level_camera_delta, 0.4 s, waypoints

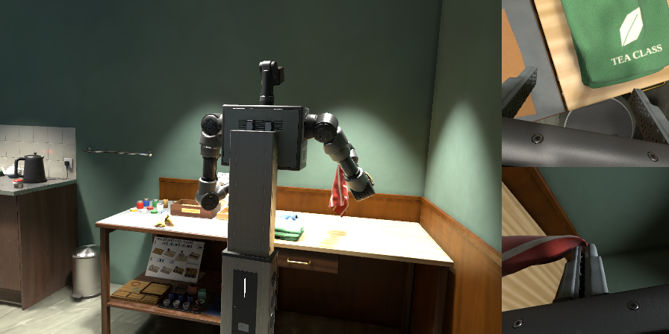R 542 126 2005, 46 31 83, 26 -94 20, 2. L 91 422 1921, 27 91 31, 75 0 -67, 104. Base. Camera 1423, 0 12 99, 100 -3 0

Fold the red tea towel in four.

R511455504503497482503 L500500500 B500500500
